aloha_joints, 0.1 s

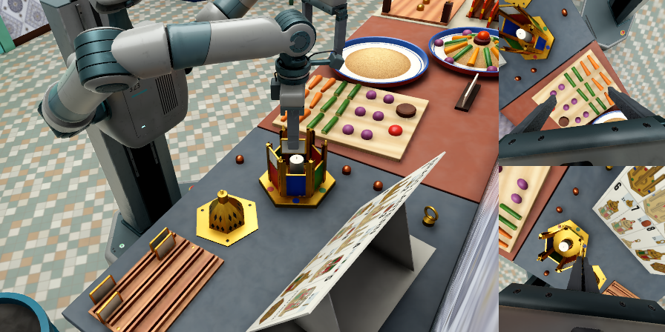R joints 129 5 -116 72 -47 86 20, 627 17 189, 0 -1 -100, 58 -82 0, 3. L joints 151 51 -124 105 -52 98 -64, 482 341 241, 0 0 -100, -94 34 0, 128. Torso joints 486. Base. Camera 1076 -572 794, -53 52 -67, 75 66 -8
[2.637, 0.889, -2.172, 1.838, -0.914, 1.706, -1.125, 1.00, 2.253, 0.092, -2.019, 1.250, -0.817, 1.502, 0.356, 0.02, 0.486, 0.000, 0.000, 0.000]

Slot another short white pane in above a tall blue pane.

[2.637, 0.888, -2.171, 1.838, -0.913, 1.705, -1.124, 1.00, 2.242, 0.080, -2.018, 1.241, -0.821, 1.490, 0.361, 0.00, 0.486, 0.000, 0.000, 0.000]
